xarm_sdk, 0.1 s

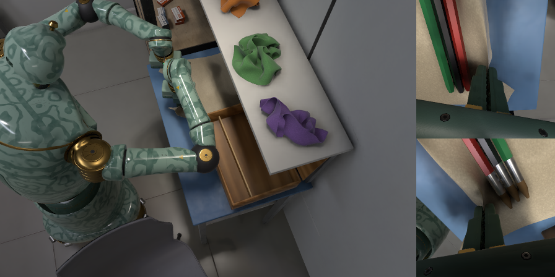R 503 -178 32, -3 1 -100, 69 -72 -3, 2. L 561 -55 32, 5 -2 -100, -70 72 -5, 2. Base. Camera 156 -701 1144, 27 29 -92, 73 -68 0
right.set_servo_cartesian([502.8, -178.3, 32.1, -178.1, 0.8, 43.7])
right.set_gripper_position(16)
left.set_servo_cartesian([560.6, -54.7, 31.6, -177.0, 1.1, -135.8])
left.set_gripper_position(15)
base.move(0.0, 0.0, 0.0)

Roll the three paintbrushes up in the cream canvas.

right.set_servo_cartesian([503.9, -179.2, 38.1, -177.9, 0.9, 43.7])
right.set_gripper_position(19)
left.set_servo_cartesian([561.3, -54.9, 37.9, -175.9, 1.6, -136.0])
left.set_gripper_position(0)
